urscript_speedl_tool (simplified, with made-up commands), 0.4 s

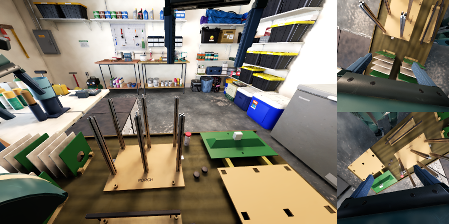R 62 19 227, 0 100 0, -94 0 33, 110. L -428 144 305, 24 95 22, 13 19 -97, 110. Base. Head 19 31. Camera 571, 0 51 86, 100 0 0

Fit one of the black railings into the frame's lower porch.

right: speedl(in_tool([0.000, 0.000, 0.000, 0.00, 0.00, 0.00]), a=5)
right: rq_move(0)
left: speedl(in_tool([-0.140, -0.076, 0.165, -0.11, -0.17, -1.58]), a=5)
left: rq_move(0)
set_base([0.000, 0.000, 0.000])
set_head([0.00, 0.00])
